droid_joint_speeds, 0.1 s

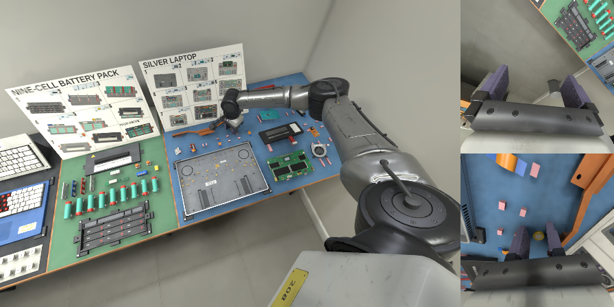R joints 61 56 -84 80 77 -69 -66, 532 -422 14, 0 1 -100, 100 2 0, 31. L joints 125 60 -112 93 107 -98 31, 511 403 417, 0 0 -100, 0 -100 0, 94. Torso joints 384. Base. Head -48 62. Camera 203 -48 695, 31 -35 -88, -74 -67 0

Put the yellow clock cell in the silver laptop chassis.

[0.00, 0.00, 0.00, 0.00, 0.00, 0.00, 0.00, 0.82, 0.00, 0.00, 0.00, 0.00, 0.00, 0.00, 0.00, 0.00, 0.000, 0.000, 0.000, 0.00, 0.00, 0.00]
